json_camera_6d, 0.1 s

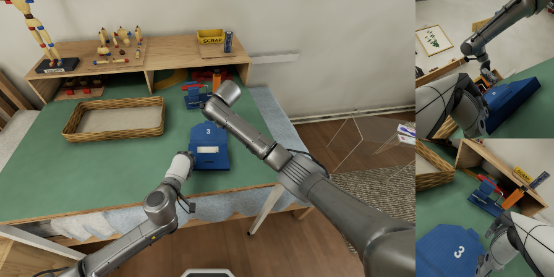R 39 -76 847, 1 71 70, -12 -69 71, 24, tips 15 23 122, 17 79 123, 7 47 80, -11 43 71. L -57 90 719, 20 0 98, -21 98 4, 0, tips 22 -48 87, 20 -46 132, 6 -47 80, -11 -43 72. Base. Head 0 49. Camera 642, 0 -66 -75
{"right": {"position": [0.039, -0.076, 0.847], "rotation": [-0.993, 0.089, -0.080, -0.120, -0.694, 0.709], "gripper": 0.024, "thumb": [0.015, 0.023, 0.122], "index": [0.017, 0.079, 0.123], "middle": [0.007, 0.047, 0.080], "ring": [-0.011, 0.043, 0.071]}, "left": {"position": [-0.057, 0.090, 0.719], "rotation": [0.957, 0.217, -0.192, -0.213, 0.976, 0.041], "gripper": 0.000, "thumb": [0.022, -0.048, 0.087], "index": [0.020, -0.046, 0.132], "middle": [0.006, -0.047, 0.080], "ring": [-0.011, -0.043, 0.072]}, "base": [0.000, 0.000, 0.000], "head": [0.000, 0.852]}

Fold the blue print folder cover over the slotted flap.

{"right": {"position": [0.038, -0.075, 0.849], "rotation": [-0.994, 0.083, -0.076, -0.112, -0.692, 0.713], "gripper": 0.025, "thumb": [0.015, 0.022, 0.122], "index": [0.017, 0.079, 0.123], "middle": [0.007, 0.047, 0.079], "ring": [-0.011, 0.043, 0.071]}, "left": {"position": [-0.057, 0.093, 0.723], "rotation": [0.958, 0.218, -0.188, -0.216, 0.976, 0.035], "gripper": 0.000, "thumb": [0.023, -0.048, 0.087], "index": [0.021, -0.038, 0.128], "middle": [0.006, -0.047, 0.080], "ring": [-0.011, -0.043, 0.072]}, "base": [0.000, 0.000, 0.000], "head": [0.000, 0.851]}
